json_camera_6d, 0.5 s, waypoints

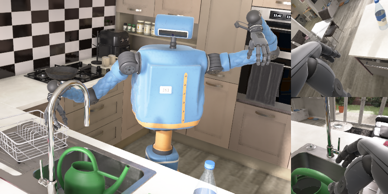R -410 133 1703, 47 88 0, -40 21 -89, 46, tips 17 15 124, 26 78 125, 6 78 124, -15 78 121. L 538 -184 1719, -7 94 34, -22 -34 91, 96, tips 17 13 122, 29 -106 123, 6 -107 125, -18 -107 121. Camera 935, 7 -94 -34
{"right": {"position": [-0.410, 0.133, 1.703], "rotation": [0.789, -0.417, -0.451, -0.400, 0.209, -0.892], "gripper": 0.046, "thumb": [0.017, 0.015, 0.124], "index": [0.026, 0.078, 0.125], "middle": [0.006, 0.078, 0.124], "ring": [-0.015, 0.078, 0.121]}, "left": {"position": [0.538, -0.184, 1.719], "rotation": [-0.972, 0.016, -0.233, -0.224, -0.345, 0.912], "gripper": 0.096, "thumb": [0.017, 0.013, 0.122], "index": [0.029, -0.106, 0.123], "middle": [0.006, -0.107, 0.125], "ring": [-0.018, -0.107, 0.121]}}

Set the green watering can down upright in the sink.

{"done": true}
